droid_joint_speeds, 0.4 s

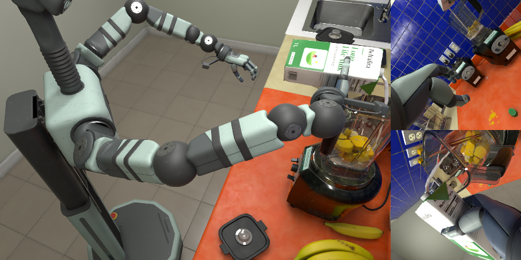R joints 132 51 60 47 24 -56 97, 666 -382 546, 71 60 38, 27 28 -92, 57, tips 10 7 106, 18 79 107, 3 76 105, -10 77 102. L joints 121 18 32 79 -19 -7 -51, 658 12 263, 30 -40 -87, -56 66 -50, 41, tips 13 -13 104, 20 -66 105, 5 -66 105, -8 -34 55. Torso joints 806. Camera 173 -771 955, 21 65 -73, 93 -37 -6

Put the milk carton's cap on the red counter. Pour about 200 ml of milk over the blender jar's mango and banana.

[0.01, 0.01, 0.00, 0.03, 0.01, 0.01, 0.00, 0.47, 0.000, 0.000, 0.000, 0.000, 0.000, 0.000, 0.000, 0.000, 0.000, 0.000, 0.000, 0.000, 0.00, 0.00, 0.00, 0.00, 0.00, 0.00, 0.00, 0.50, 0.000, 0.000, 0.000, 0.000, 0.000, 0.000, 0.000, 0.000, 0.000, 0.000, 0.000, 0.000, 0.000]
